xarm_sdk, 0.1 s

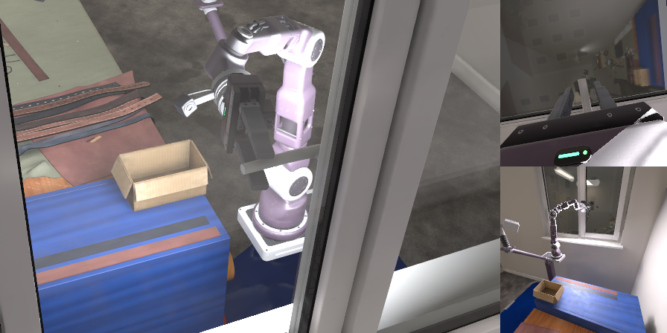R 389 376 1519, 21 98 -1, 4 -2 -100, 45. Camera 796 1094 2198, -37 -68 -64, -90 42 8
arm.set_servo_cartesian([388.5, 376.3, 1519.0, -90.8, -2.6, -12.2])
arm.set_gripper_position(346)

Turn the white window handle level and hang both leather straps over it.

arm.set_servo_cartesian([388.8, 376.3, 1518.1, -90.9, -2.5, -12.1])
arm.set_gripper_position(170)
